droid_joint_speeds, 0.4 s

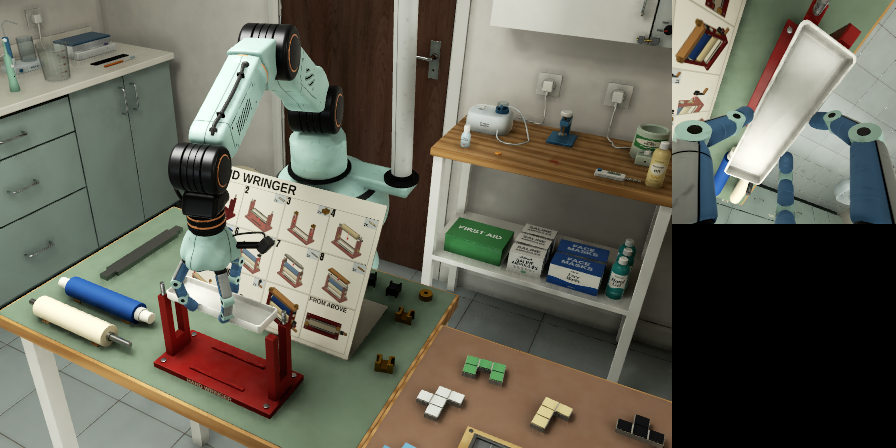R joints -15 44 62 -1 70 16, 600 168 172, -2 0 -100, 100 0 -2, 66, tips 0 -46 146, 31 22 146, -32 22 146. Torso joints 301. Base. Camera 1256 749 816, -76 -41 -50, -48 88 1

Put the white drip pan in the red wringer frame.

[-0.01, 0.05, 0.12, -0.02, -0.19, 0.00, 0.64, 0.000, 0.000, 0.000, 0.000, 0.000, 0.000, 0.000, 0.000, 0.000, 0.000, 0.000, 0.000, 0.000]
